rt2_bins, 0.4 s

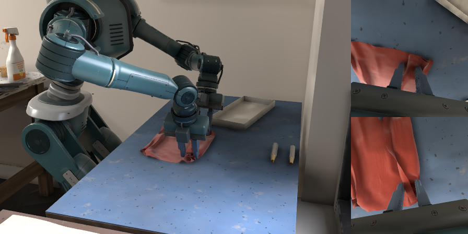R 390 -289 17, 6 37 -93, 99 -17 0, 25. L 408 -115 16, -6 -35 -93, 99 -14 -1, 25. Base. Camera 502 -1342 475, -13 94 -32, 99 15 1

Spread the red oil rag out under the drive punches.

0 135 127 128 128 128 128 254 135 127 128 128 128 128 255 128 128 128
